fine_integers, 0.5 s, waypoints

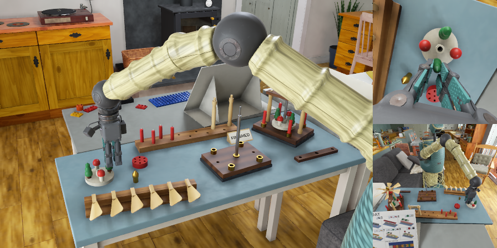R 935 -84 62, 0 0 -100, 87 -50 0, 18. Base. Camera 126 570 705, 55 -71 -45, -79 -62 1
93510,-8414,6229,27186,15662,18,1797,0,0,0

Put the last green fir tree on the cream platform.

93530,-8429,4109,27180,15654,-4,0,-2,0,-4
